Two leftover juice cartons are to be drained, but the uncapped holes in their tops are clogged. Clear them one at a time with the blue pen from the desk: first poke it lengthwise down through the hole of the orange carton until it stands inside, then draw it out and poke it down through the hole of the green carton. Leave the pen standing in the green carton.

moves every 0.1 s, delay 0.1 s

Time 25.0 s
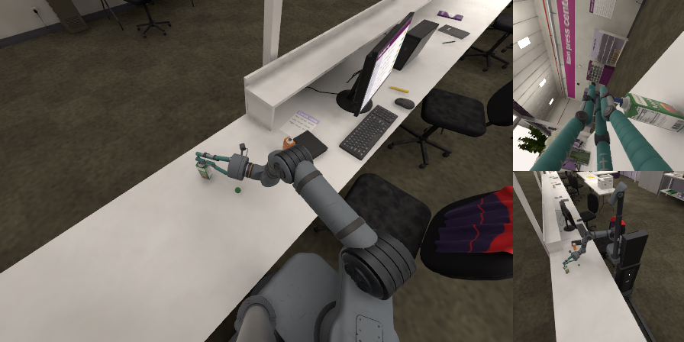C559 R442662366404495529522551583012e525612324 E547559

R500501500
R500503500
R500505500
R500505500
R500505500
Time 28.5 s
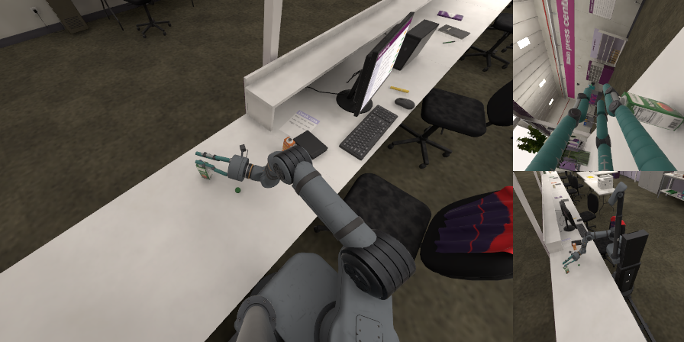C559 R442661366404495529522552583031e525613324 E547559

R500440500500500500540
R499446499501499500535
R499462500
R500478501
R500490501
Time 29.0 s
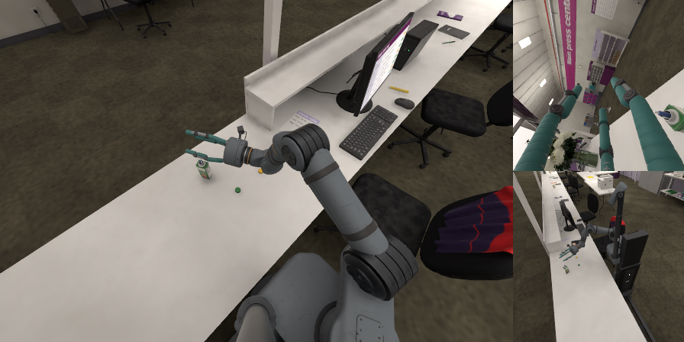C559 R442635366404495529522551583073e528588320 E547559

hold
R500500500
hold
hold
hold
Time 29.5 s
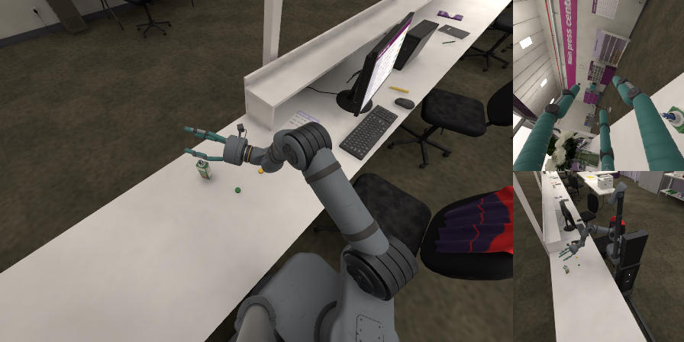C559 R442634366404495528522551583077e528587319 E547559

hold
hold
hold
hold
hold
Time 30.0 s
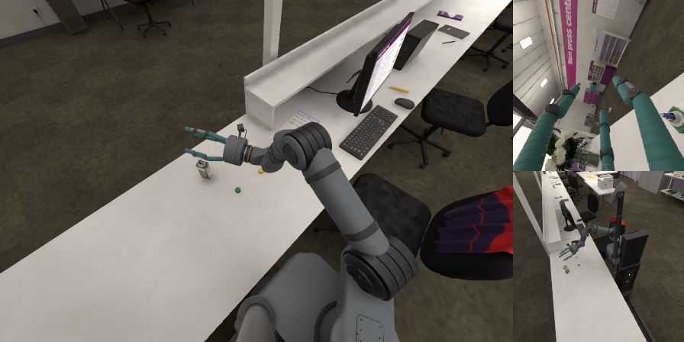C559 R442634366404495528522551583077e528587319 E547559

hold
hold
hold
hold
hold
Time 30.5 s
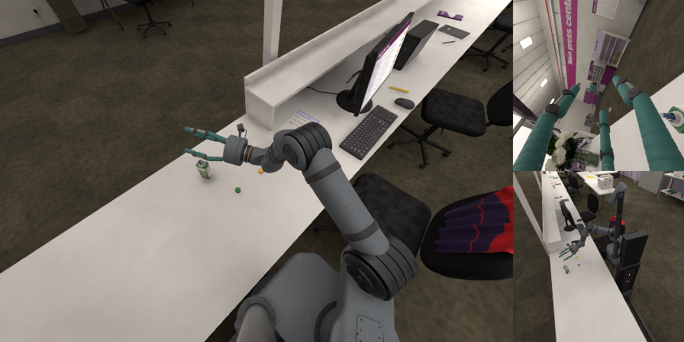C559 R442634366404495528522551583077e528587319 E547559

done
